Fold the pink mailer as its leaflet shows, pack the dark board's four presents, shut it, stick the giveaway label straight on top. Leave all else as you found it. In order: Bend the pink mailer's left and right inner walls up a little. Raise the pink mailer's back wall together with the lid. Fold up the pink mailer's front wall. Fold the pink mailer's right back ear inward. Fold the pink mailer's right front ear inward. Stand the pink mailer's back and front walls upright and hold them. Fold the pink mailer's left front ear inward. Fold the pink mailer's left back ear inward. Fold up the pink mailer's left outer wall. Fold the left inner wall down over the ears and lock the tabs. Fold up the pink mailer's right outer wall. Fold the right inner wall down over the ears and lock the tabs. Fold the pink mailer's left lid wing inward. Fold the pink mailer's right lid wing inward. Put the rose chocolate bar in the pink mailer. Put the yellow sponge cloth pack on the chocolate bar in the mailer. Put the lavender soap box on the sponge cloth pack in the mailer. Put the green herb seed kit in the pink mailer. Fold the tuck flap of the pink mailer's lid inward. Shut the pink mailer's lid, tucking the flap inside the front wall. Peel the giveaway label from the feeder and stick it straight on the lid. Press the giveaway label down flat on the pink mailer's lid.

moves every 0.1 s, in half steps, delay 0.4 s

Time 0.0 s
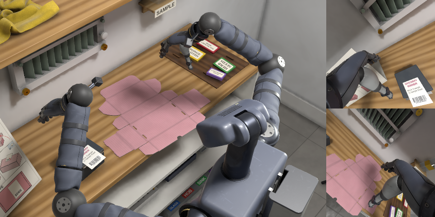C545 R527777590500600500416500555096t515488623i521606624m504606625r487607622l472604602e611776585 L434794524500600500583500445096t515512623i521394624m504394625r487393622l472396602e450787441

hold
R494526501 L512512478500508500500
R483570503500502500500 L531532445502520500500
R477598504500504500500 L541546420504528503500
R475604503 L545548413504532503500
R475604505502504502500 L546548415502532500500
R477606506 L546550417500532500500
R477606506500504500500 L546550417502532500500
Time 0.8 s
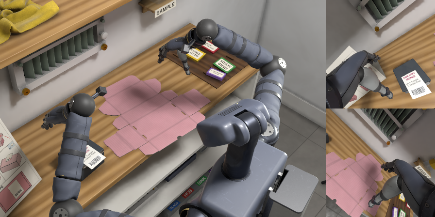C545 R525787591500600500417500556096t515488623i521606624m504606625r487607622l472604602e613778585 L438798517499600501578501437096t515512623i521394624m504394625r487393622l472396602e449791435

R477604506500504500500 L546550415502532500500
R477604504 L547548413502532500500e524524380
R479604504502504502500 L546548415502532500500e533516376
R485606503 L546548415502532500500
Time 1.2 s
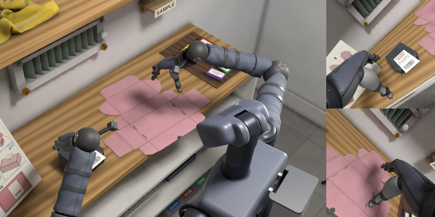C545 R519810592500600500418499558096t515488623i521606624m504606625r487607622l472604602e617784584 L447809499498600503561504421096t515512623i521394624m504394625r487393622l472396602e447803414

R491606502 L546550417502532500500
R498584502e494510501 L534536437502524500500
R500546500e496500501 L516516470500510500500
R500518502e500500500
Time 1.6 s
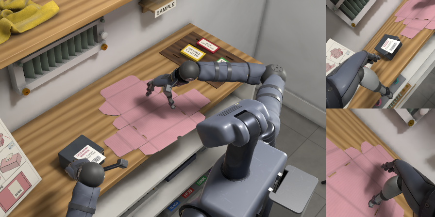C545 R514835593499600500420499560096t515488623i521606624m504606625r487607622l472604602e615789584 L458820478498600506538506408096t515512623i521394624m504394625r487393622l472396602e455810382

R500514502e498504500
R500512500e500502500
Re500502500
hold
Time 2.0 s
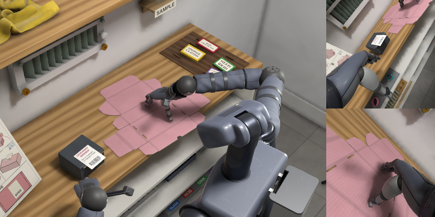C545 R514847593499600501420499560096t515488623i521606624m504606625r487607622l472604602e614791584 L463825470498600507528507404096t515512623i521394624m504394625r487393622l472396602e461809370

hold
hold
hold
R502506500
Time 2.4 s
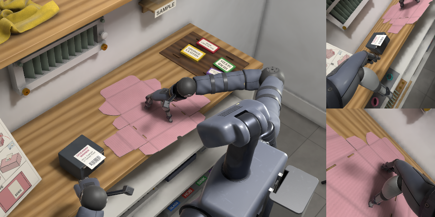C545 R513848593498600501420498560096t515488623i521606624m504607625r487607622l472604602e614791584 L463825470498600507529507404096t515512623i521394624m504394625r487393622l472396602e461809370

hold
R502508502498498498500
R499508504498494498500
R501508506498488498500 L500500502
R500508510498484498500
R499508514498480498500m501501501
R497508516498478498500
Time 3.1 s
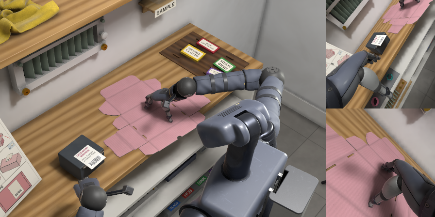C545 R513848594498600501420498560096t515488623i521606624m504606625r487607622l472604602e615791584 L463825470498600507529507404096t515512623i521394624m504394625r487393622l472396602e461809370

R497508518498478498500m501504501
R497508516498478498500
R499508514498478498500m500505500
R500508512496482497500t499501500m500505500
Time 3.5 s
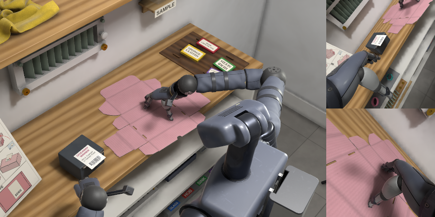C545 R513848595498600502414497551096t516487623i521606624m504604625r487607622l472604602e616791584 L463825470498600507529507404096t515512623i521394624m504394625r487393622l472396602e461809370

R498508510496488497500
R499508506498492498500m500505499
R499500504t499500500
R500486502499498496500
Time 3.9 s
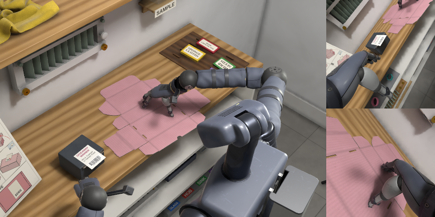C545 R513848598497600502407497537096t516487623i521606624m504605626r487607622l472604602e616791584 L463825470498600507529507404096t515512623i521394624m504394625r487393622l472396602e461809370

R500458498m499500500
R500436492500498500500m500497500
R500442478500494502500m500497500
R498460459500490502500
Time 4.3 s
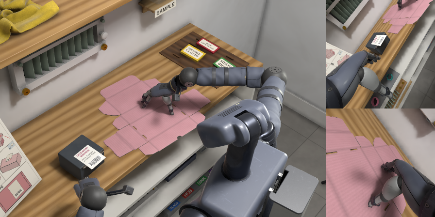C545 R513848599498600501405498531096t516488623i521606624m505609625r487607622l472604602e616791584 L463825470498600507529507404096t515512623i521394624m504394625r487393622l472396602e461809370

R496474434500486500500
R496478414500482502500
R494478401500480502500
R494478399500480502500
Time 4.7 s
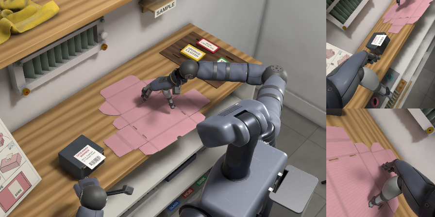C545 R513838597498600500404498529096t515488623i521606624m504607625r487607622l472604602e617789584 L463825470498600507529507404096t515512623i521394624m504394625r487393622l472396602e461809370

R494478399500478502500
R496478402499478504500
R496478402499480504500e476492508
R494478401500480502500e464496509
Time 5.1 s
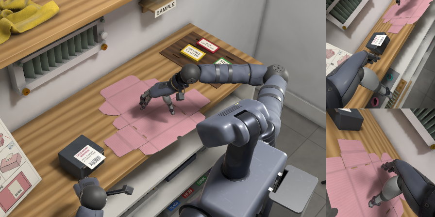C545 R512833581497600500402497517096t515488623i521606624m504607625r487607622l472604602e617788584 L462825470498600507529507404096t515512623i521394624m504394625r487393622l472396602e461809370

R494478401500478502500e455498510
R495482407500480502500
R497488442500488502500
R500496480
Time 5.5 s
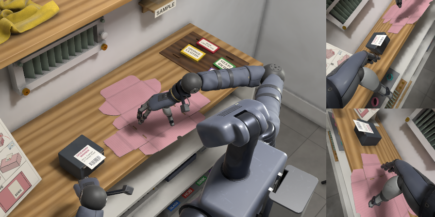C545 R511828559494600500400494502096t515488623i521606624m504607625r487607622l472604602e613788585 L463825470498600507529507404096t515512623i521394624m504394625r487393622l472396602e461809370

hold
hold
hold
R500492500 L500492500
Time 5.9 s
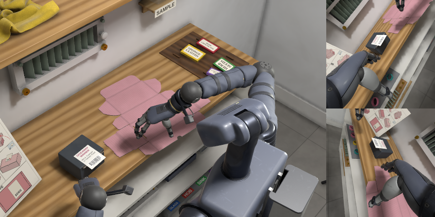C545 R509824541493600500401493488096t515488623i521606624m504607625r487607622l472604602e605788587 L462825470498600507529507404096t515512623i521394624m504394625r487393622l472396602e461808370

R500480500e500478500 L500480500e498484502
R500464500e500462500 L500464500e500466500
R500452500e500452500 L500452500e500454500
R500446500e500450500 L500446498e497452504
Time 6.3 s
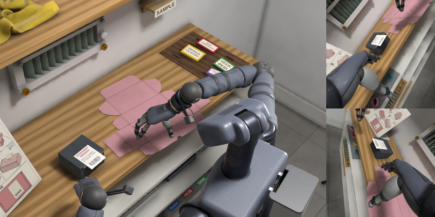C545 R509824541493600500401493488096t515488623i521606624m504607625r487607622l472604602e605788587 L463825470498600507529507404096t515512623i521394624m504394625r487393622l472396602e461808370

R500450500e500456500 L500450500e497456504
R500454500e500458500 L500454500e500456502
R500456500e500456500 L500456500e500454500
R500458500e500456500 L500458498e500456500
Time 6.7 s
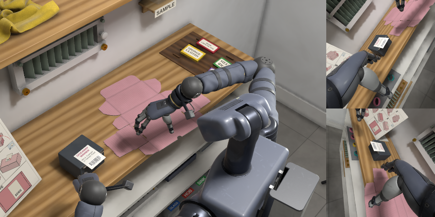C545 R509817541493600499401493489096t515488623i521606624m504607625r487607622l472604602e605781587 L462818470498600507529507404096t515512623i521394624m504394625r487393622l472396602e461802370

R500462498e500462500 L500462500e500462500
R500462498e500462500 L500462500e500462500
R500462500e500462500 L500462500e500462500
R500464500e502464500 L500464500e500464498
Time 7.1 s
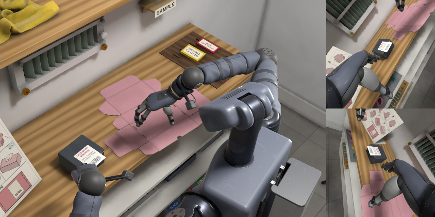C545 R509806541493600499401493488096t515488623i521606624m504607625r487607622l472604602e604771587 L462807470498600507529507404096t515512623i521394624m504394625r487393622l472396602e460792371

R500466500e502464500 L500466500e502464500
R500472500e502464498 L502472500e505464497
R500482500e502474498 L502484500e503474493
Le502492498
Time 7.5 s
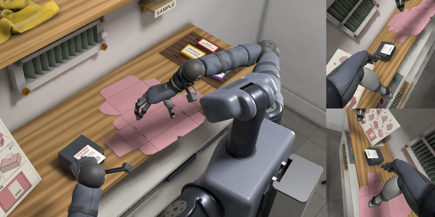C545 R509797541493600499401493488096t515488623i521606624m504607625r487607622l472604602e604761587 L462798470498600507529507404096t515512623i521394624m504394625r487393622l472396602e460782370

hold
hold
hold
hold
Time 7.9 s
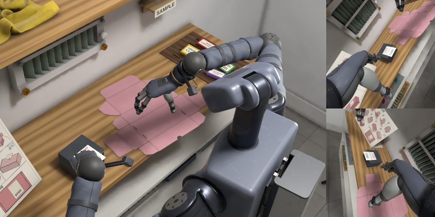C545 R509792541493600499401493488096t515488623i521606624m504607625r487607622l472604602e605756587 L463793470498600507529507404096t515512623i521394624m504394625r487393622l472396602e461777370

Lm500502500
Li498500500m500519499r500511501l500502501
R500500500 Li496500500m500544485r500542494l502524507
Li495500500m501555462r502564467l506554496
Lm502541456r503551448l507561468
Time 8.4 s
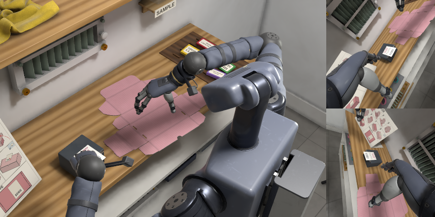C545 R509792541493600499401493489096t515488623i521606624m504607625r487607622l472604602e605755587 L463793470498600507529507404096t515512623i521394624m504394625r487393622l472396602e461777370

Li498500500m502518469l504538454
Lm501504487l502511463
Lm500501493l500500484
Lr500500495l501500494
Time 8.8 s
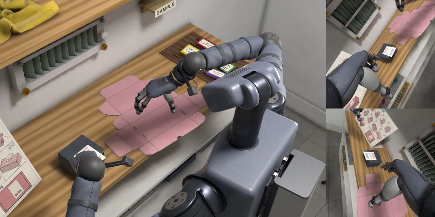C545 R509792541493600499401493488096t515488623i521606624m504607625r487607622l472604602e605755587 L463793470498600507529507404076t515512623i517395624m505447600r488450603l476437606e461777370

Rm500498500 Ll500500498
Ri498500500m500480499r500489501l500498501 Lr500499497
Ri496500500m500455486r500458494l502476507
Ri495500499m501444463r502437467l506446496
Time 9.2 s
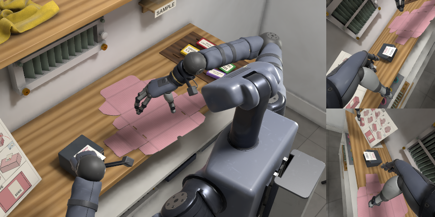C545 R509792541493600499401493488096t515488623i521606624m504607625r487607622l472604602e605755587 L463793470498600507529507404072t515512623i516395624m506456576r490460570l479461561e461777370

Rm502459456r503449447l507439468
Rr502476456l504462454
Rt501500500m501496486r501496479l502489463
Rm500499494l500500484
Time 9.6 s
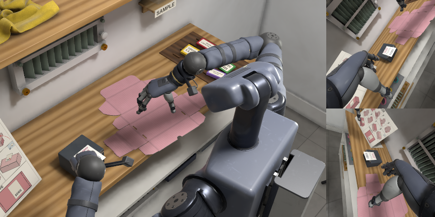C545 R509792541493600499401493489086t515488623i518605624m504573618r487578620l473590608e605755587 L463793470498600507529507404072t515512623i516394624m506457575r490460567l479461560e461777370

Rm500500495r500501495l501500494
Rr500501496
Rr500500498 B500500499
Rr500500499 B500500495
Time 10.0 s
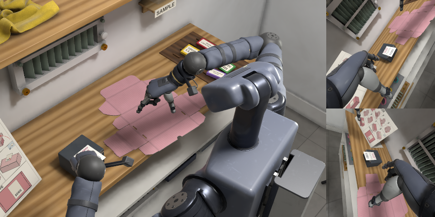C545 R509792541493600499401493489071t515488623i516606623m506544578r490539570l479539562e605755587 L463793470498600507529507404072t515512623i516394624m506457575r490460567l479461560e461777370

B500500489
B500500481
B500500473
R502500502 B500500466
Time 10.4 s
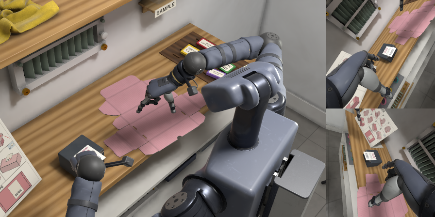C545 R509792541493600499401493489072t515488623i516606623m506544574r490540567l479539559e605755587 L463793471498600507529507404072t515512623i516394624m506457575r490460567l479461560e461777370

B500500459
R502500500 B500500453
R502500500 B500500447
L502498502 B500500442
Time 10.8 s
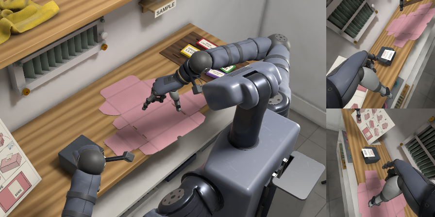C545 R515792545493600500400493495072t515488623i516606623m506544574r490540566l479539559e612755585 L464793477499600507522507403072t515512623i516394624m506457575r490460567l479461560e457777376

R502500500 B500500436
B500500431
L500500500 B500500427
B500500424
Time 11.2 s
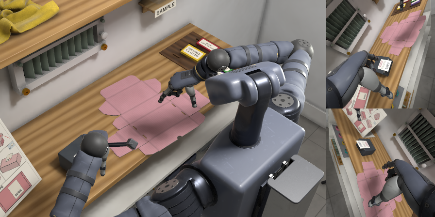C545 R532792554493600501401493512072t515488623i516606623m506544574r490540566l479539559e636755576 L470793495500600507506507400072t515512623i516394624m506457575r490460567l479461560e446777398

B500500421
L502500500500502500500 B500500418
R502500500 B500500416
B500500415
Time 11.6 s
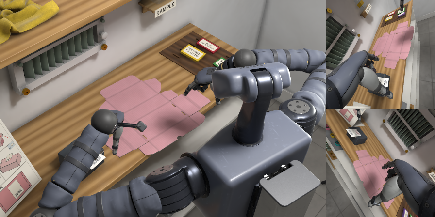C545 R552792559493600502405493530072t515488623i516606623m506544574r490540566l479539559e655755565 L481793514501600507487507401072t515512623i516394624m506457575r490459567l479461560e439777419

B500500414
B500500414
B500500415
B500500416
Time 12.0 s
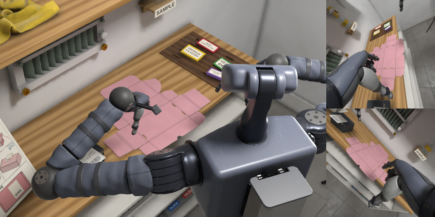C545 R580792561494600504415493552072t515488623i516606623m506544574r490540566l479539559e680755541 L499793535503600506463507407072t515512623i516394624m506457575r490459567l479461560e436777452

B500500418
B500500421
B500500424
L498500500 B500500428
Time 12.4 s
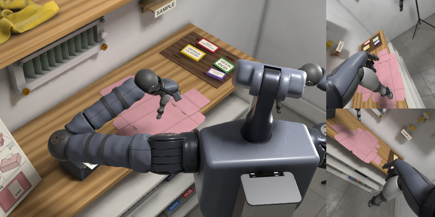C545 R608792556495600505431493572072t515488623i516606623m506544574r490540566l479539559e700755511 L523793550504600505441507420072t515512623i516394624m506457575r490459567l479461560e441777487

B500500432
B500500438
R498498500 B500500443
B500500449
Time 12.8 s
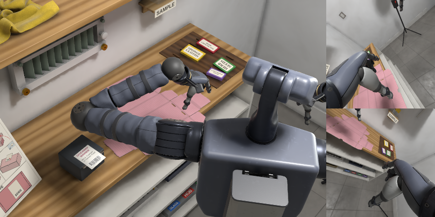C545 R635792543497600506451493587072t515488623i516606623m506544574r490540566l479539559e713755472 L551793560505600504422507438072t515512623i516394624m506457575r490459567l479461560e458777523

L498500500 B500500454
B500500461
B500500468
R498500502 L498500500 B500500475
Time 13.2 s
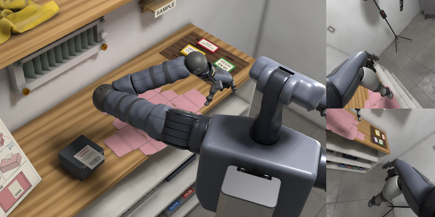C545 R648792533498600507466493594072t515488623i516606623m506544574r490540566l479539559e715755453 L569793562506600503413507450072t515512623i516394624m506457575r490459567l479461560e469777538

L498500500500498500500 B500500482
L498500500 B500500489
B501500496
B507500500
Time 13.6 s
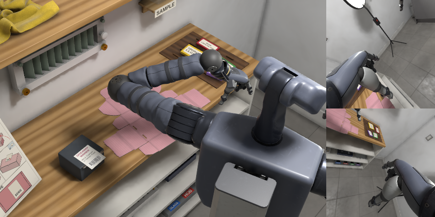C545 R657792524498600507476493597072t515488623i516606623m506544574r490540566l479539559e714755436 L581793562506600503408507460072t515512623i516394624m506457575r490459567l479461560e480777550

B516500501
B527500500
B536500500
B545500499
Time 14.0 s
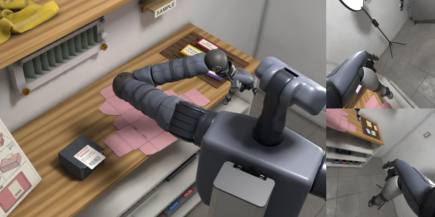C545 R659792522499600507479493598072t515488623i516606623m506544574r490540566l479539559e714755431 L584793562506600503408507462072t515512623i516394624m506457575r490459567l479461560e484777554

B553500499
L500500502 B559500499
B563500499
B567500499
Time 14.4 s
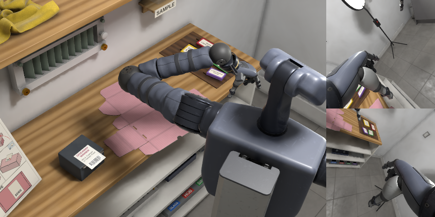C545 R665792533499600507479493597072t515488623i516606623m506544574r490540566l479539559e718755440 L590793573506600503408507462072t515512623i516394624m506457575r490459567l479461560e489777563

B569500499
B569500499
B567500499
B565500499
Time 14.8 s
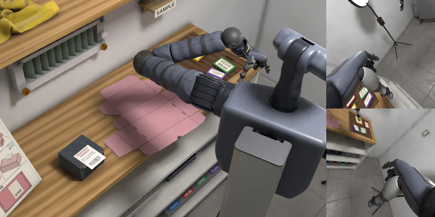C545 R679792559499600507479493598072t515488623i516606623m506544574r490540566l479539559e733755468 L604793599506600503408507462072t515512623i516394624m506457575r490459567l479461560e504777591

B560500499
B554500499
B547500499
B539500499
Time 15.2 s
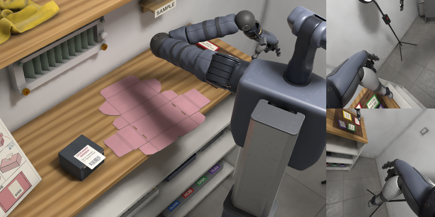C545 R691792581499600507479493598072t515488623i516606623m506544574r490540566l479539559e744755487 L616793622506600502407507463072t515512623i516394624m506457575r490459567l479461560e514777611

B529500500
B519500500
hold
B502500503
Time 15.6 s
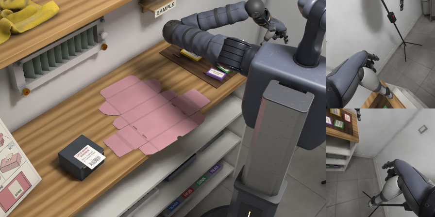C545 R702792601499600507480493598072t515488623i516606623m506544574r490540566l479539559e755755508 L627793641506600502407507463072t515512623i516394624m506457575r490459567l479461560e526777632

B499500508
B500500516
B500500524
R499502506 B500500531
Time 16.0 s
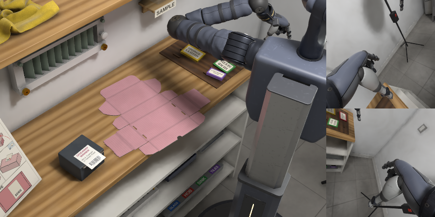C545 R705793607499600507480493598072t515488623i516606623m506544574r490540566l479539559e759755515 L631794648506600502407507463072t515512623i516394624m506457575r490459567l479461560e530777640

L498500502 B500500537
B500500543
B500500549
B500500554
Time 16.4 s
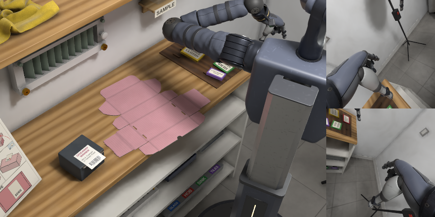C545 R701792611498600507475493596072t515488623i516606623m506544574r490540566l479539559e760755521 L624793647506600503409507458072t515512623i516394624m506457575r490459567l479461560e526777636

B500500560
B500500565
R498498500 L498500500 B500500569
B500500573
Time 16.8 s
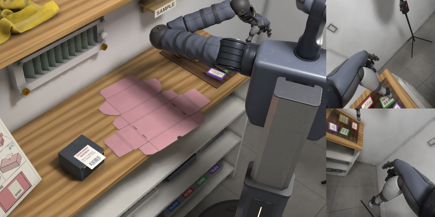C545 R688792623497600507460493591072t515488623i516606623m506544574r490540566l479539559e760756545 L607793647506600504417507445072t515512623i516394624m506457575r490459567l479461560e510777619

R498500500 B500500577
B500500580
L498500500 B500500582
B500500584
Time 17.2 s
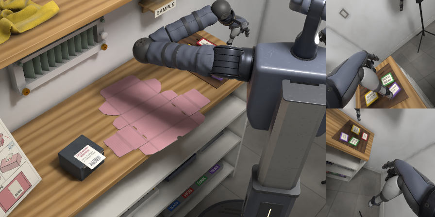C545 R672792634496600506445493583072t515488623i516606623m506544574r490540566l479539559e757755566 L587793643505600505428507431072t515512623i516394624m506457575r490459567l479461560e499777602

B500500586
B500500586
B500500586
B500500586
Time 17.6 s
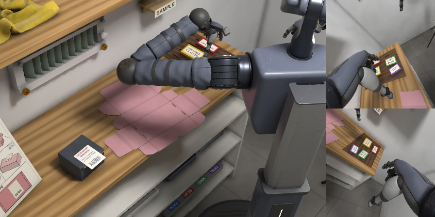C545 R643792644495600505424493565072t515488623i516606623m506544574r490540566l479539559e741756605 L559793630504600506449507414072t515512623i516394624m506457575r490459567l479461560e484777563

B500500585
B500500583
B500500580
B500500578
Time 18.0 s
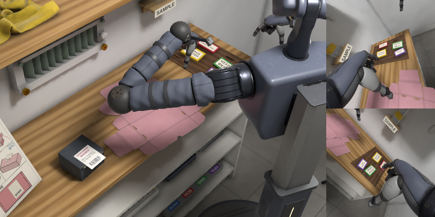C545 R614792647494600503410493544072t515488623i516606623m506544574r490540566l479539559e719756634 L537793612502600507473507404072t515512623i516394624m506457575r490459567l479461560e481777528

B500500574
L502500500 B500500570
B500500565
B500500561
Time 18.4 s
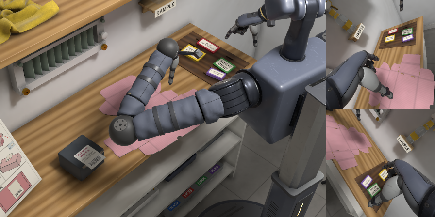C545 R591792643493600502403493524072t515488623i516606623m506544574r490540566l479539559e699756651 L522793593501600507493507400072t515512623i516394624m506457575r490459567l479461560e485777503

B500500555
B500500549
R502498500 B500500543
B500500537
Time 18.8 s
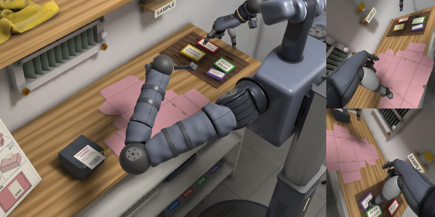C545 R569792635493600501400493504072t515488623i516606623m506544574r490540566l479539559e673756665 L512793572499600507514507401072t515512623i516394624m506457575r490459567l479461560e494777475

B500500531
L502500502 B500500524
R502500502 B500500517
B500500509
